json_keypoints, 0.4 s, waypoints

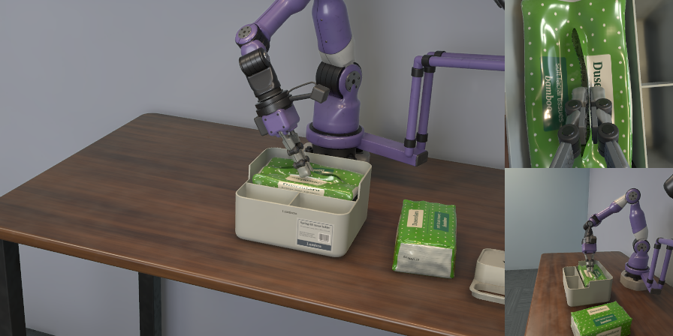R 235 103 107, -13 48 -87, 95 32 4, 1. Camera 1345 942 673, -70 -61 -38, -66 75 3
{"arm": {"points": [250.5, 45.4, 210.8, 224.5, 99.9, 106.6, 244.7, 106.8, 107.4]}}

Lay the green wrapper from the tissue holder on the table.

{"arm": {"points": [250.8, 45.2, 281.0, 225.3, 100.0, 176.9, 244.2, 106.5, 177.6]}}
